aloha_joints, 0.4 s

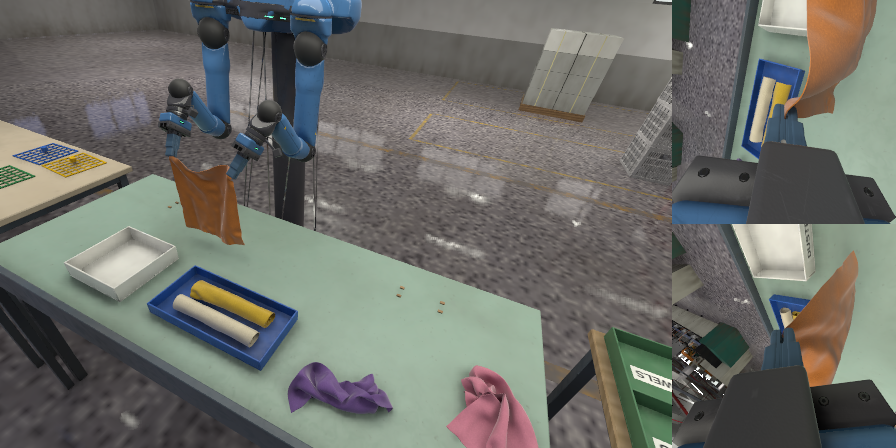R joints -17 2 136 3 -97 107, 495 -78 336, 61 24 -76, -79 6 -61, 2. L joints 3 0 137 17 -100 -85, 494 178 331, 60 -24 -76, -79 -8 -60, 2. Torso joints 790. Base. Camera 1206 836 824, -75 -31 -58, -43 90 8
[0.061, 0.004, 2.399, 0.289, -1.739, -1.483, 0.02, -0.290, 0.043, 2.369, 0.059, -1.701, 1.863, 0.02, 0.790, 0.000, 0.000, 0.000]

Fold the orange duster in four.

[0.057, 0.001, 2.405, 0.280, -1.732, -1.481, 0.02, -0.292, 0.039, 2.368, 0.056, -1.694, 1.888, 0.01, 0.790, 0.000, 0.000, 0.000]
